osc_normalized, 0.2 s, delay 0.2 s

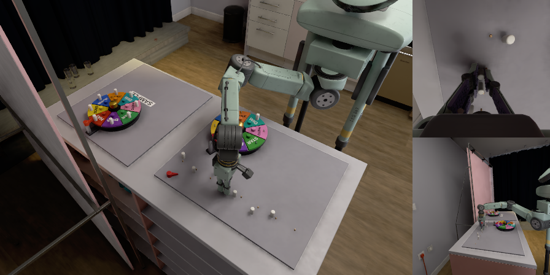R 763 -97 36, 0 0 -100, -100 -8 0, 12. Base. Camera 1236 188 855, -55 -42 -72, -60 80 -1

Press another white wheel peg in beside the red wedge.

[-0.005, -0.004, 0.016, 0.000, 0.000, 0.000, 1.00, 0.000, 0.000, 0.000]
